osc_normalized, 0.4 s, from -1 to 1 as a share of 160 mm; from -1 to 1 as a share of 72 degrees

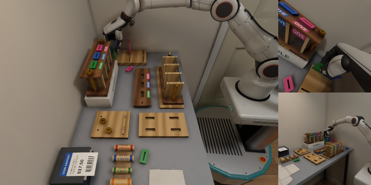R 861 -187 103, 5 0 -100, 100 7 5, 5, tips 22 53 177, 34 79 178, 9 80 178, -14 57 94, -30 55 84. Base. Camera 609 644 620, 9 -67 -73, -99 -10 -3

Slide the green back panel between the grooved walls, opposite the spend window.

[-0.002, 0.000, -0.008, 0.000, 0.000, 0.000, 1.00, 0.003, 0.058, -0.021, -0.006, -0.031, -0.014, 0.000, -0.027, -0.016, 0.000, 0.000, -0.016, -0.001, 0.003, -0.009, 0.000, 0.000, 0.000]
